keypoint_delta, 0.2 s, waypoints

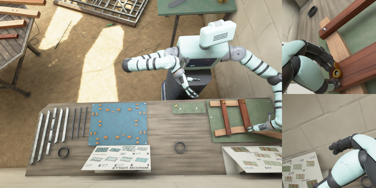R 270 800 334, 91 35 -22, -24 1 -97, 81, tips 13 -10 103, 18 89 104, 3 90 105. L 749 1199 169, 1 100 1, 96 -2 29, 21, tips 9 -23 104, 21 -55 104, 5 -58 105. Base. Camera 2136, -5 93 36, 100 5 0

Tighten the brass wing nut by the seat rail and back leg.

R501500500500500501500500501t500500500 L487476506502500501495499493t492499498i500499500m500499500 B500500500
